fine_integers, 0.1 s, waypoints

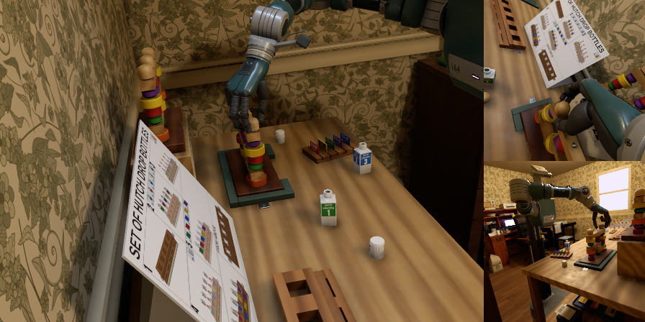R 584 -27 179, 1 0 -100, 75 67 1, 40, tips 15 19 124, 24 74 125, 7 74 125, -10 40 66, -22 39 59. Base. Camera 712 920 572, -9 -89 -45, -98 15 -10
58383,-2728,17892,12795,28606,121,3983,1455,1931,12428,2413,7431,12515,664,7396,12498,-994,4007,6609,-2173,3937,5932,0,0,0

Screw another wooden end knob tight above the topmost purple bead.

58606,-2759,17733,13298,28390,129,1890,1458,3126,12429,2414,6323,12516,664,6289,12500,-999,4004,6588,-2155,3939,5942,-53,-78,-3
